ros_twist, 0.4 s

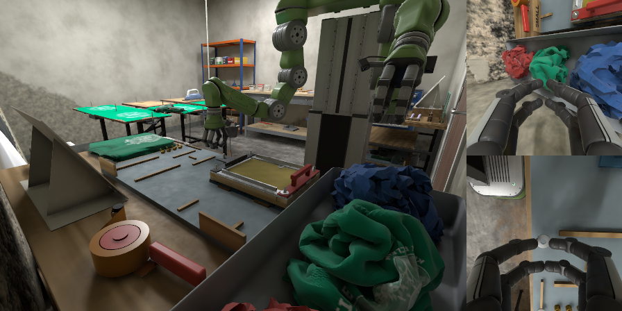R 398 -355 50, 0 0 -100, 100 6 0, 14, tips 18 -16 131, 18 14 130, -18 7 127, -18 -7 127. L 534 273 281, 64 0 -77, -77 0 -64, 3, tips 18 10 147, 18 -9 147, -18 -9 147, -18 9 147. Base. Camera 1073 334 356, -71 -62 -33, -65 76 -1

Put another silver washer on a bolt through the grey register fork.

right_twist: {linear: {x: 0.027, y: 0.214, z: 0.113}, angular: {x: -0.01, y: -0.01, z: 0.73}}
right_gripper: {position: 0.000}
right_thumb: {thumb_x: 0.000, thumb_y: 0.000, thumb_z: 0.000}
right_index: {index_x: 0.000, index_y: 0.000, index_z: 0.000}
right_middle: {middle_x: 0.000, middle_y: 0.000, middle_z: 0.000}
right_ring: {ring_x: 0.000, ring_y: 0.000, ring_z: 0.000}
left_twist: {linear: {x: -0.001, y: 0.002, z: 0.000}, angular: {x: 0.00, y: 0.00, z: 0.00}}
left_gripper: {position: 0.003}
left_thumb: {thumb_x: 0.000, thumb_y: 0.000, thumb_z: 0.000}
left_index: {index_x: 0.000, index_y: 0.000, index_z: 0.000}
left_middle: {middle_x: 0.000, middle_y: 0.000, middle_z: 0.000}
left_ring: {ring_x: 0.000, ring_y: 0.000, ring_z: 0.000}
cmd_vel: {linear: {x: 0.000, y: 0.000}, angular: {z: 0.000}}
